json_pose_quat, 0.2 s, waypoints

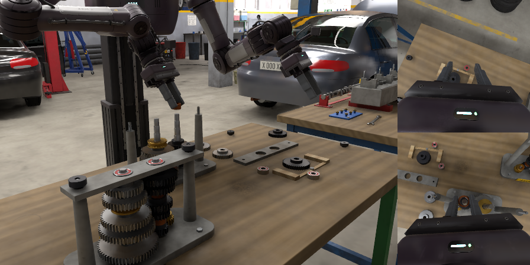R 371 -19 216, 50 25 -83, 45 -89 0, 26. L 593 303 245, 50 27 -82, 47 -88 0, 53. Base. Camera 1292 -513 439, -82 50 -29, 53 85 -1
{"right": {"position": [0.371, -0.019, 0.216], "rotation": [0.067, -0.929, -0.223, -0.287], "gripper": 0.026}, "left": {"position": [0.593, 0.303, 0.245], "rotation": [0.072, -0.926, -0.234, -0.287], "gripper": 0.053}, "base": [0.000, 0.000, 0.000]}

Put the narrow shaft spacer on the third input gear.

{"right": {"position": [0.371, -0.019, 0.196], "gripper": 0.000}}
